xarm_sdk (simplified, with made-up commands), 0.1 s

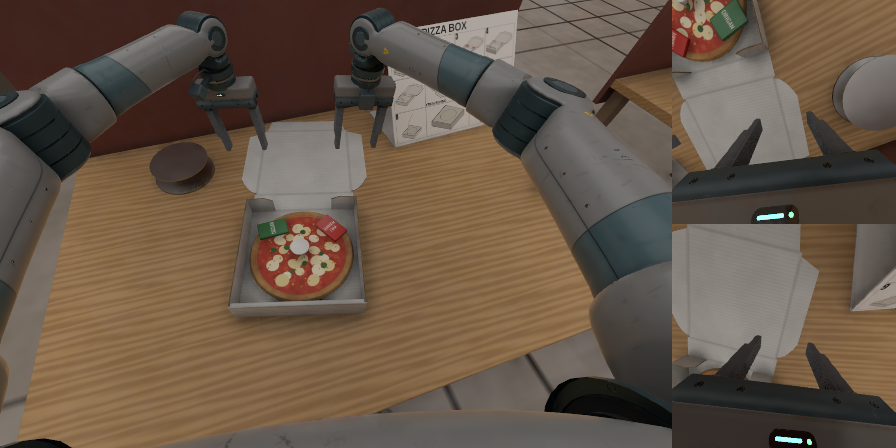R 751 -119 103, -1 8 -100, 3 -100 -8, 84. L 770 161 104, -1 -8 -100, 15 99 -8, 83. Base. Head -6 54. Camera 129 -7 628, 57 -6 -82, -10 -100 0
right.set_servo_cartesian([751.0, -118.8, 103.4, -175.5, 0.2, 1.6])
right.set_gripper_position(555)
left.set_servo_cartesian([769.7, 161.5, 104.2, -175.4, -0.1, 171.5])
left.set_gripper_position(552)
base.move(0.0, 0.0, 0.0)
head.move(-5.6, 54.5)

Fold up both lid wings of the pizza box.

right.set_servo_cartesian([752.4, -120.7, 58.0, -175.5, 0.1, 1.6])
left.set_servo_cartesian([771.4, 160.5, 57.7, -175.4, 0.0, 171.5])
base.move(-0.1, -0.1, 0.0)
